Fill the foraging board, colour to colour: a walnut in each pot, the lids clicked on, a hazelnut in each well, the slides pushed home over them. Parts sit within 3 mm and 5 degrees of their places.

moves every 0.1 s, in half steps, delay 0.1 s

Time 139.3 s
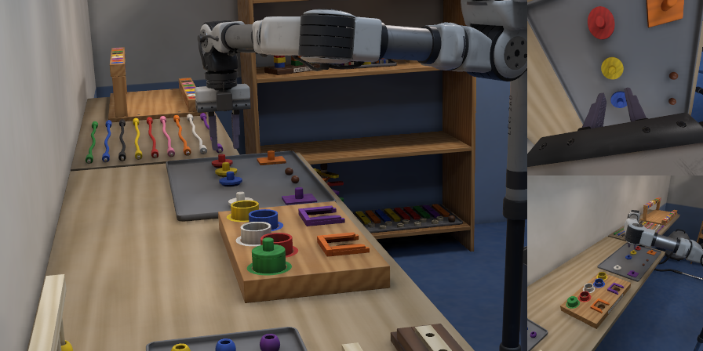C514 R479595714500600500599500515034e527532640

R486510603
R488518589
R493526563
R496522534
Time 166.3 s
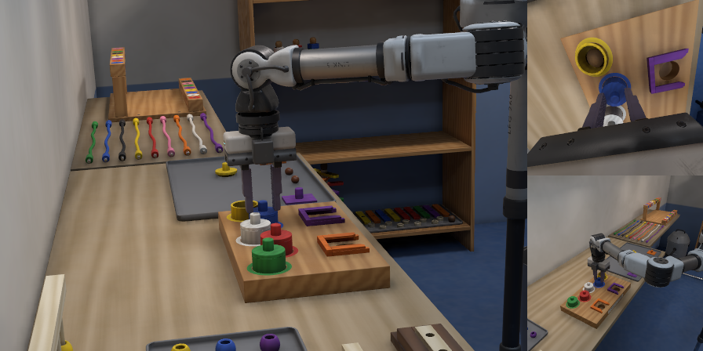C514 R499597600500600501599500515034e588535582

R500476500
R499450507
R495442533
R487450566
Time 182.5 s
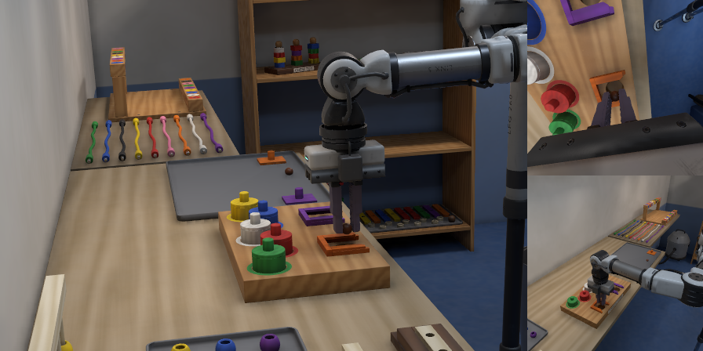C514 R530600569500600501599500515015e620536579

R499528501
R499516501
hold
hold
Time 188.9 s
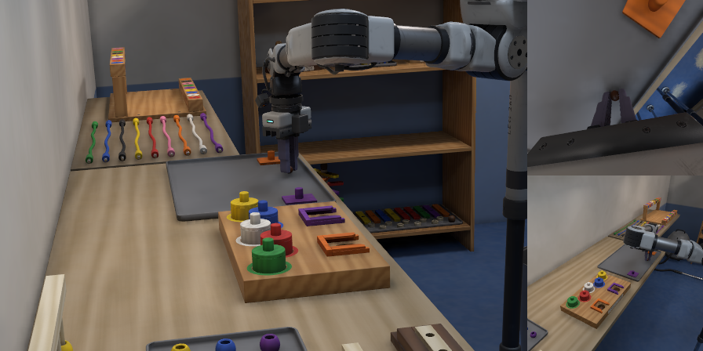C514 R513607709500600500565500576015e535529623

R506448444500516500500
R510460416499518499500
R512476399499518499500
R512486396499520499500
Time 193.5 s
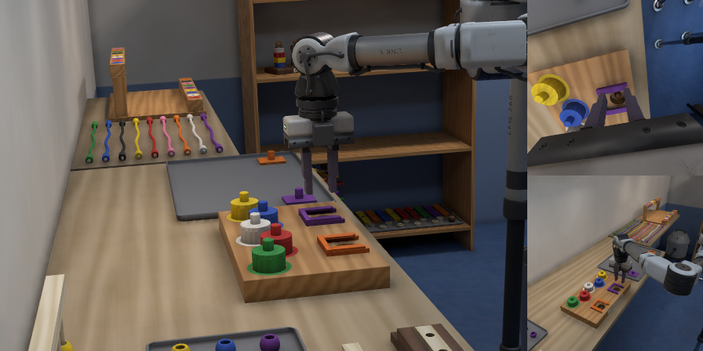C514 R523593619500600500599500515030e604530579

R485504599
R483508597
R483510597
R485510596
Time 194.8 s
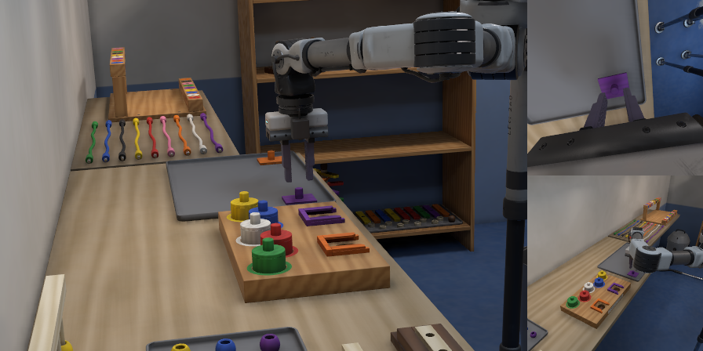C514 R516601660500600500599500515030e571531588

R499522499499500501500
R499542499
R499542499
R499530499
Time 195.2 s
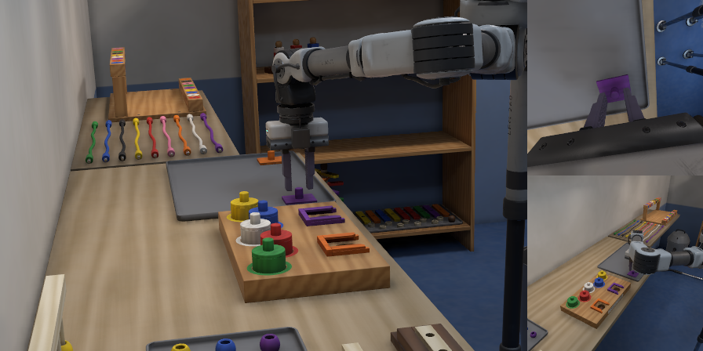C514 R516607660500600500599500515030e570534589

R500516500
hold
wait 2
R501500499500500500477
hold
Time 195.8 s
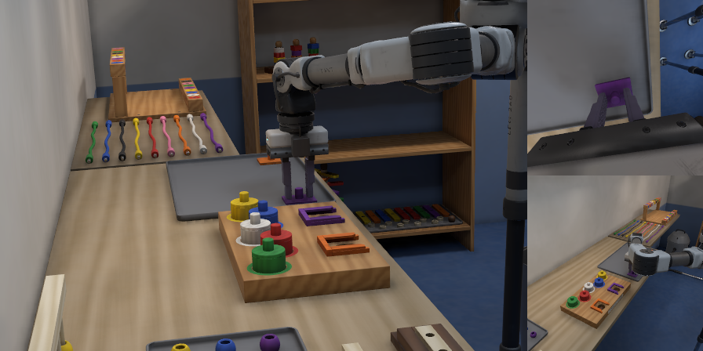C514 R516609660500600500599500515030e570535588

R500500500
hold
hold
hold
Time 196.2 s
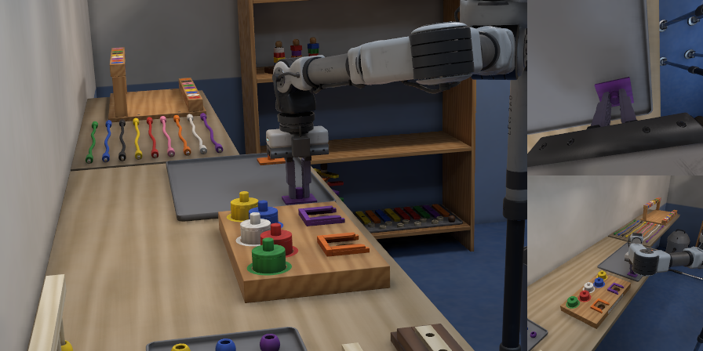C514 R516609660500600500599500515015e570535588

R501488499e504500498
R501464496e508492497
R511448478e529480488
R525446450e561472476
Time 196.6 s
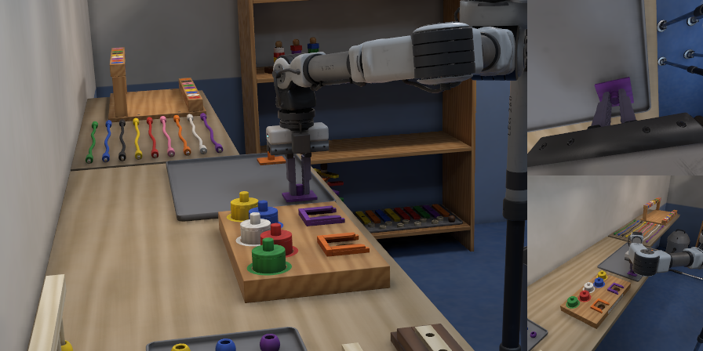C514 R516604659500600500599501515015e573533587

R538454427
R543464415
R546476412
R545482409
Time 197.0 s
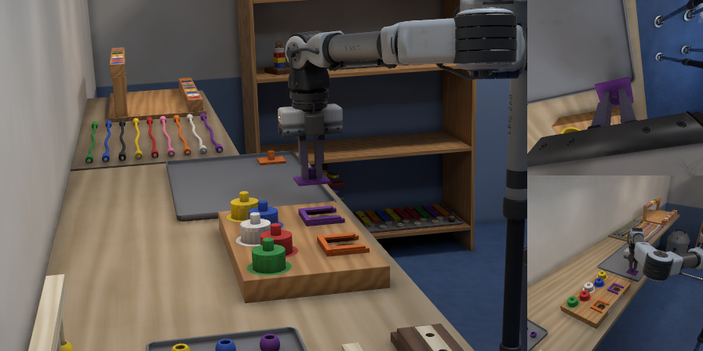C514 R524596643499600500599501515015e594529581

R545486409
R545490409501500499500
R545496409
R546504412
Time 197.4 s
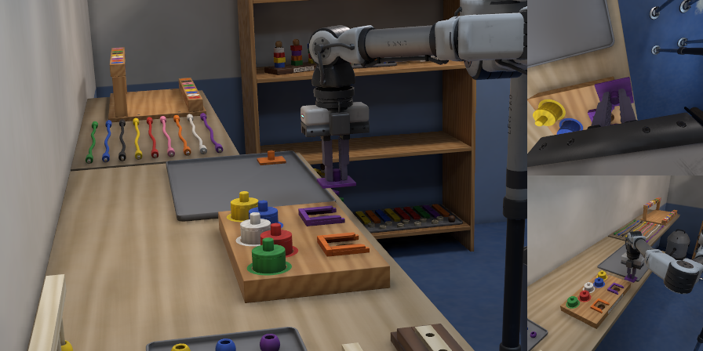C514 R534593624499600501599501515015e616529579

R538512427499500499500
R526520446
R515518468
R506510487
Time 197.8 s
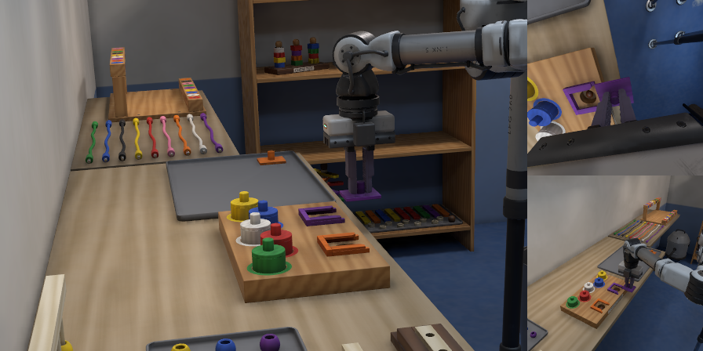C514 R541596610500600500599500515015e627532580

hold
hold
hold
R499516499
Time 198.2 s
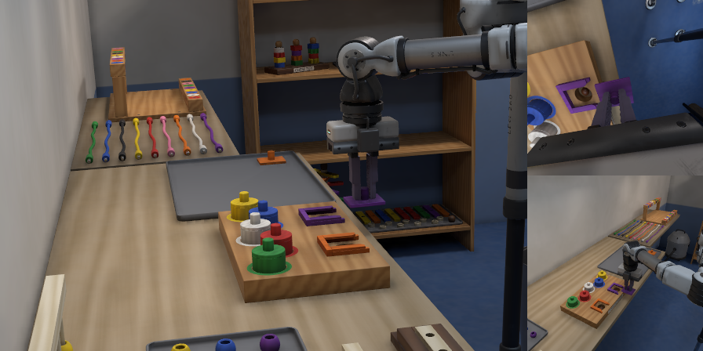C514 R541596609500600500599500515015e627532580

R494532498
R491530498
R489518498
R483508498
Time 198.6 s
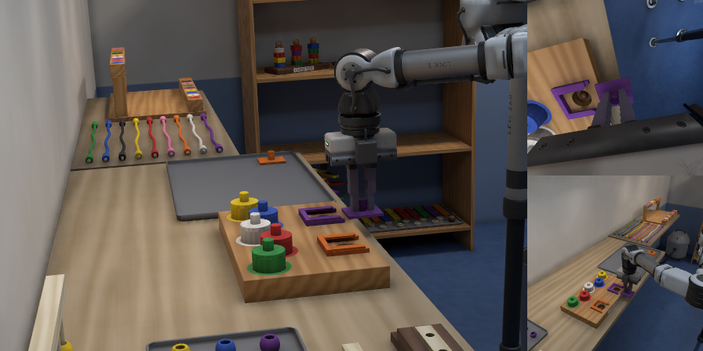C514 R540602609500600500599500515015e625534580

R479502497
R476502497
R476502497
R484502497
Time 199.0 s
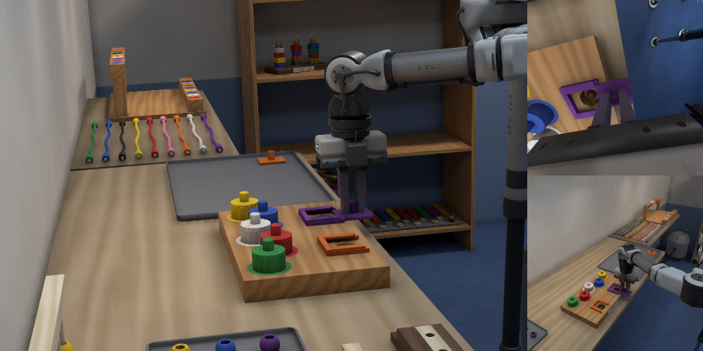C514 R535602608500600500599500515015e621535579

hold
hold
hold
R481502497
R464502492
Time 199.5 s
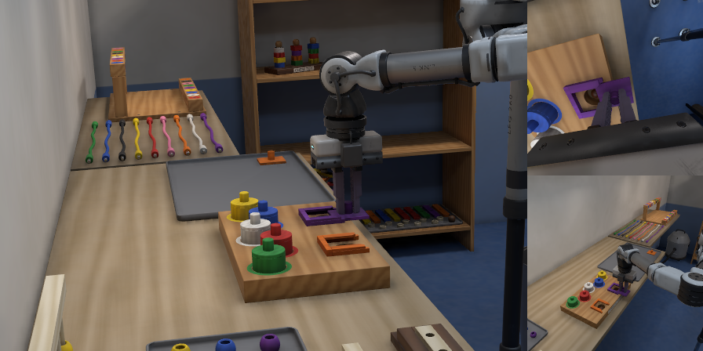C514 R534602608500600500599500515015e619535579

R458502493
R463500494
R470500495e474508499
R480498496e482508500
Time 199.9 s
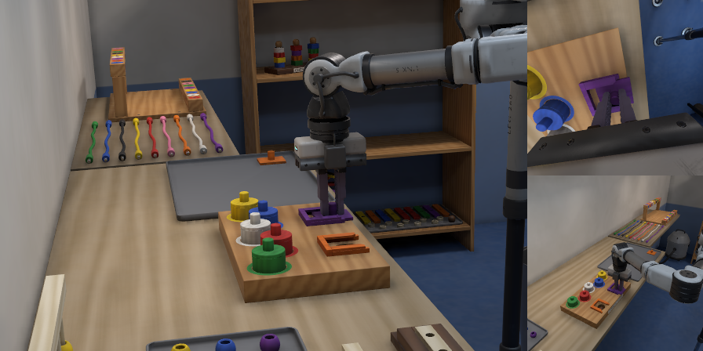C514 R526602607500600500599500515015e611536578

R489498498
hold
hold
R500500500500500500500
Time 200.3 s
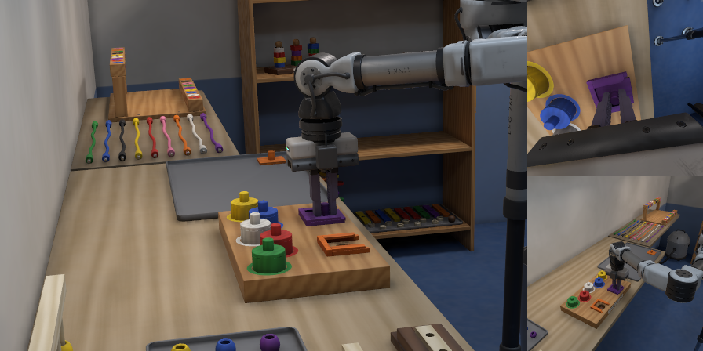C514 R525602606501600500599499515015e610536578

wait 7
R500500500500500500516
hold
hold
hold
hold
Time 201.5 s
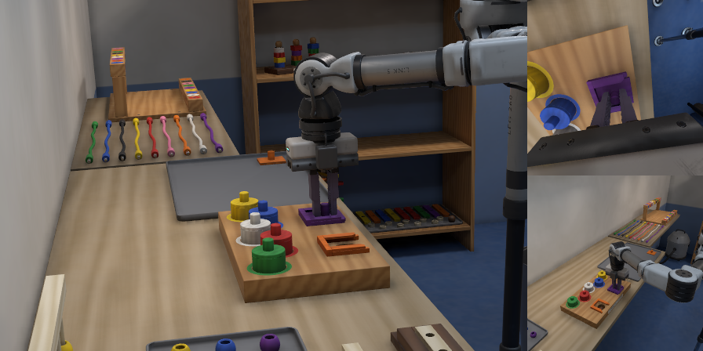C514 R525602606501600500599499515031e610536578

hold
R500494500
R499470499499500501500
R495448506
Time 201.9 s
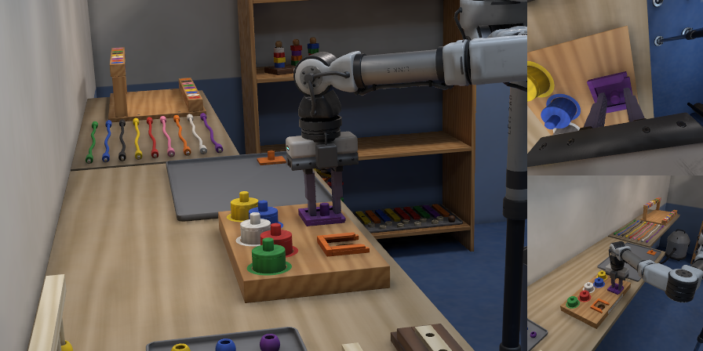C514 R524600606500600500599500515031e610535578

R492442539
R488452574
R483474600
R483494610
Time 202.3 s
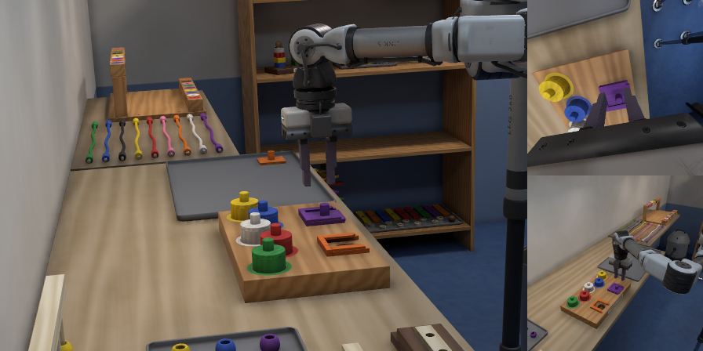C514 R522590620500600499599500515031e603529580

R483506616
R483508616501500501500
R483508616
R482508614
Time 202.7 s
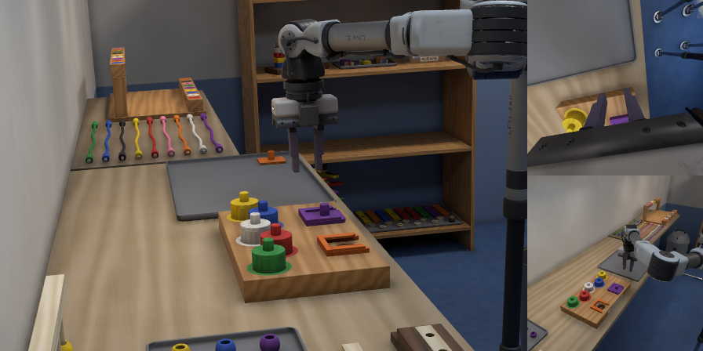C514 R519591644500600500599500515031e586527584

R482508614
R483506616
R483506616
R482506614
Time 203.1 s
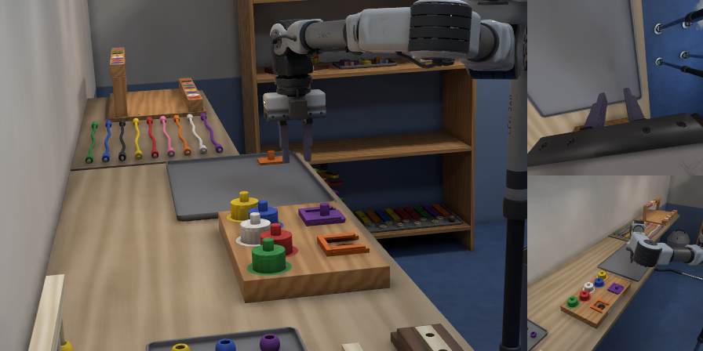C514 R515593669500600500599500515031e565526593

R482506614
R483506616
R483508616501502501500
R482508614
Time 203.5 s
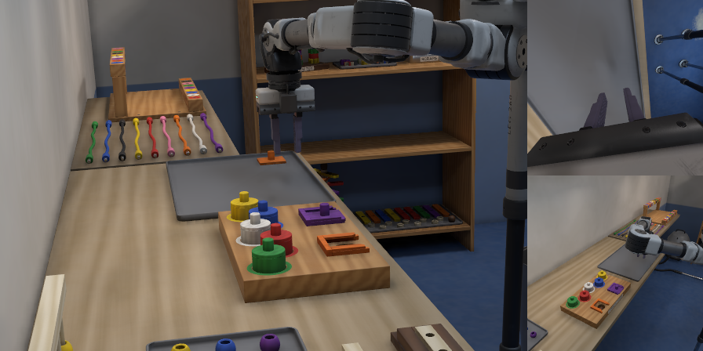C514 R511594693500600500599500515031e545525610

R483506613
R484506614
R483506616
R483508616e450516602
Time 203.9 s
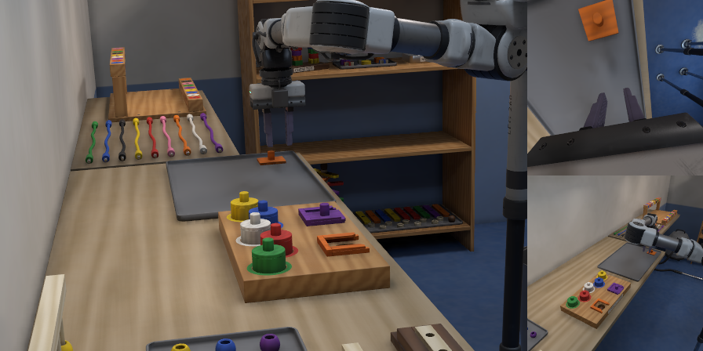C514 R508596717501600500599499515031e531526631

R484510611
R485514602
R489520576
R492524549
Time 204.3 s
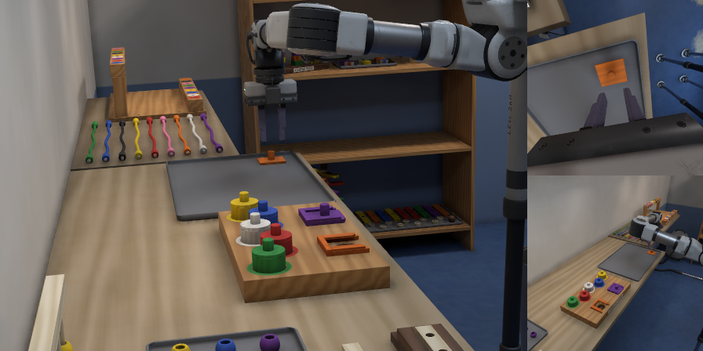C514 R505599738501600500599499514031e524530650

R494518522
hold
hold
hold
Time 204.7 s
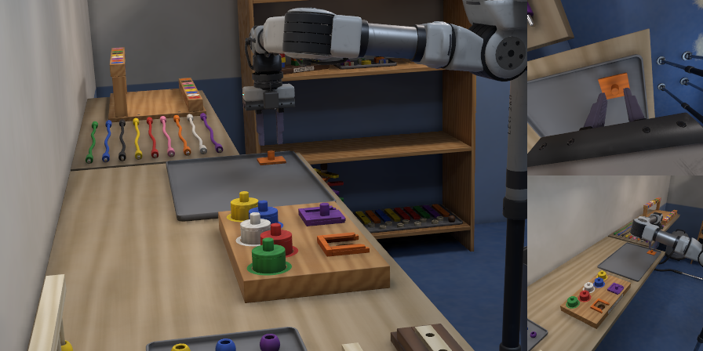C514 R504601741500600500599500515031e523531653

hold
R500520500
R500540497499498501500
R500544497
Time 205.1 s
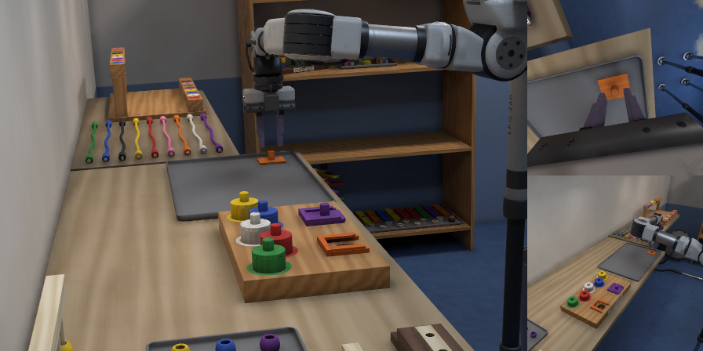C514 R504605741500600500599500515031e523533653

R500530500
R500514500
R500504500
hold
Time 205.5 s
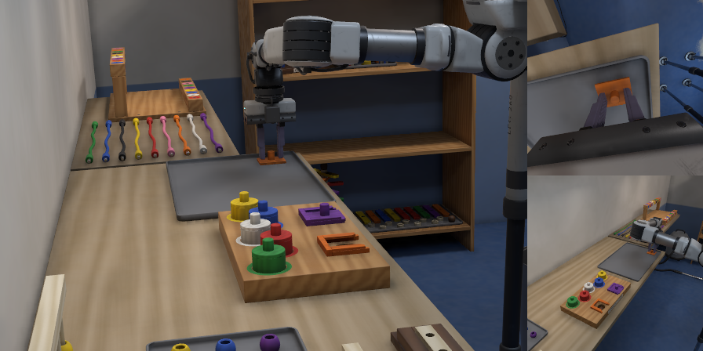C514 R504609741500600500599500515031e523535654

hold
R500500500500500500477
hold
hold
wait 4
